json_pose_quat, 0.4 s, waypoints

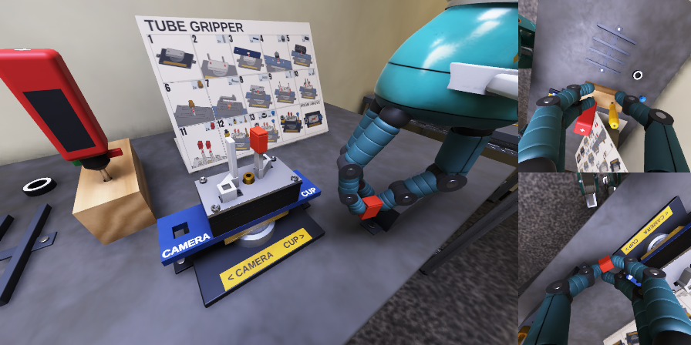R 326 -121 101, 2 9 -100, 19 98 9, 3, tips 0 -11 145, 12 16 147, -12 2 144. L 327 332 277, 0 -1 -100, 64 77 -1, 28, tips 0 23 146, 12 -22 147, -12 -22 146. Base. Head 0 38. Camera 194 0 236, 79 0 -61, 0 -100 0
{"right": {"position": [0.326, -0.121, 0.101], "rotation": [0.004, 0.097, 0.994, 0.043], "gripper": 0.003, "thumb": [0.000, -0.011, 0.145], "index": [0.012, 0.016, 0.147], "middle": [-0.012, 0.002, 0.144]}, "left": {"position": [0.327, 0.332, 0.277], "rotation": [0.000, -0.341, -0.940, 0.004], "gripper": 0.028, "thumb": [0.000, 0.023, 0.146], "index": [0.012, -0.022, 0.147], "middle": [-0.012, -0.022, 0.146]}, "base": [0.000, 0.000, 0.000], "head": [0.000, 0.660]}

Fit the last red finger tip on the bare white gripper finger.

{"right": {"position": [0.335, -0.067, 0.167], "rotation": [-0.017, -0.228, 0.972, 0.046], "gripper": 0.000, "thumb": [0.000, -0.004, 0.143], "index": [0.012, 0.004, 0.143]}, "left": {"thumb": [0.000, 0.023, 0.145], "index": [0.012, -0.023, 0.147]}, "head": [0.002, 0.660]}
